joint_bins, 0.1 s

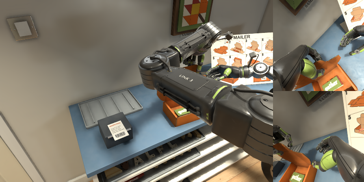R joints 21 54 -36 102 106 -21 24, 508 -162 126, 8 93 -35, 100 -9 1, 37, tips 15 21 124, 21 72 126, 3 72 126, -12 72 122, -27 75 109. L joints 84 13 -79 92 56 -87 66, 511 -41 199, -11 1 -99, -98 18 11, 26, tips 15 -24 124, 24 -64 126, 7 -66 125, -10 -40 63, -21 -39 59. Torso joints 383. Base. Camera -57 514 620, 75 -33 -58, -42 -91 -4

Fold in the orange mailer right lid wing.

128 128 128 128 128 128 128 98 128 128 128 128 128 128 128 128 128 128 128 128 128 128 128 127 128 128 127 127 129 128 44 128 127 128 128 130 128 128 129 128 128 128 128 128 128 128 128 128 128 128
